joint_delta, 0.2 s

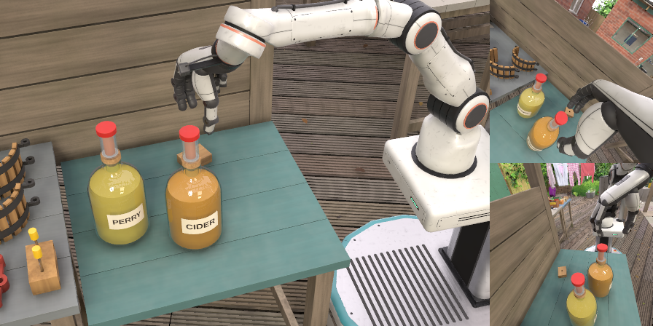R joints -16 31 50 -76 116 48, 725 53 405, 5 1 -100, 28 -96 1, 74, tips 21 19 177, 34 115 178, 9 115 178, -14 57 94, -31 55 85. Torso joints 410. Camera 908 1170 1266, -19 -72 -66, -97 25 0

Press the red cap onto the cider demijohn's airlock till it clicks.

R487391633529404615511t500494500i500505500m500505500r500500499l500500499
